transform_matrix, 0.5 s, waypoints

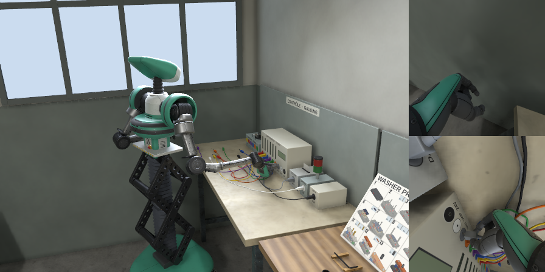R 490 -432 51, 95 30 -5, -6 3 -100, 4, tips 15 33 124, 15 60 125, 7 45 63, -10 43 55, -22 42 51. L 282 364 100, 57 15 -81, 27 -96 2, 13, tips 15 -27 125, 15 -66 125, 6 -43 74, -10 -40 66, -22 -39 60. Base. Camera -903 -1725 850, 55 78 -30, 81 -59 -5
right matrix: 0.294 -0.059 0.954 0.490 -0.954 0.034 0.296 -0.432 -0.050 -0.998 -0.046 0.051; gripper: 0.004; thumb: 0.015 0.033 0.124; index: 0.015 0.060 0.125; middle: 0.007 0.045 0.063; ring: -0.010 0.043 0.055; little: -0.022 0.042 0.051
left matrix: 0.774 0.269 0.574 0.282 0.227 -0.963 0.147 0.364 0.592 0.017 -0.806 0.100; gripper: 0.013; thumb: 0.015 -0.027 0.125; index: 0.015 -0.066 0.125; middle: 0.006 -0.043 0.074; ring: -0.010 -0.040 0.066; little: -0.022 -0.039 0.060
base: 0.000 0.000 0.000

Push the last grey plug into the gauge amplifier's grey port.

right matrix: 0.294 -0.058 0.954 0.492 -0.954 0.034 0.297 -0.431 -0.050 -0.998 -0.045 0.049; gripper: 0.000; thumb: 0.017 0.054 0.117; index: 0.019 0.041 0.118; ring: -0.010 0.044 0.055; little: -0.021 0.042 0.051
left matrix: 0.774 0.269 0.574 0.282 0.227 -0.963 0.146 0.364 0.592 0.017 -0.806 0.100; thumb: 0.015 -0.027 0.124; ring: -0.010 -0.040 0.065; little: -0.021 -0.039 0.059
